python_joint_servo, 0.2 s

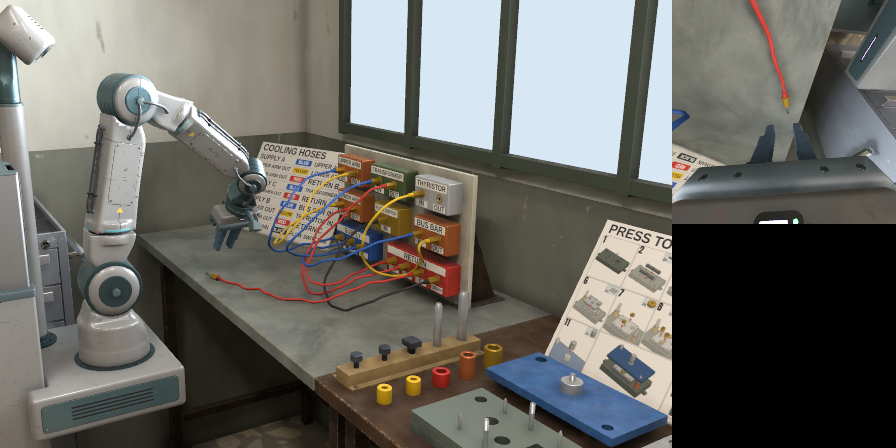R joints 3 4 13 126 37 58 -112, 387 177 102, -12 51 -85, -98 -17 3, 26. Torso joints 379. Base. Camera -266 -1459 611, 50 83 -25, 86 -51 0
arm.servo_j([0.050, 0.073, 0.232, 2.192, 0.651, 1.013, -1.946])
arm.gripper.move(0.026)
torso.move(0.379)
base.move(0.000, 0.000, 0.000)

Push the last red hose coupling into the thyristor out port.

arm.servo_j([0.019, 0.116, 0.264, 2.254, 0.699, 0.894, -2.023])
